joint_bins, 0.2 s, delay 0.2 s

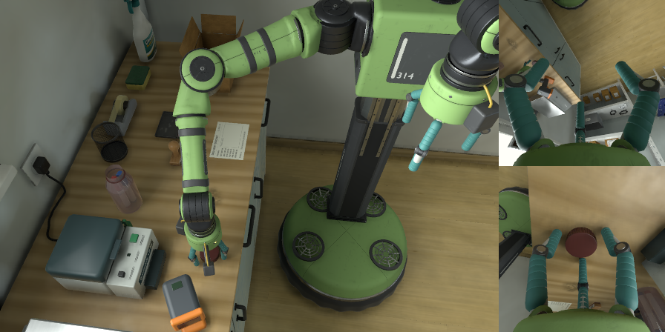R joints 83 65 -122 78 -84 52 -40, 440 -461 15, 0 0 -100, 77 -63 0, 68. L joints 126 2 -89 72 -56 101 -105, 409 -61 464, 0 0 -100, 0 100 0, 102. Torso joints 836. Camera 849 -281 965, -59 -10 -80, -13 99 -2

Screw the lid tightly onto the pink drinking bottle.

128 128 128 128 128 128 128 90 128 128 128 128 128 128 128 255 128
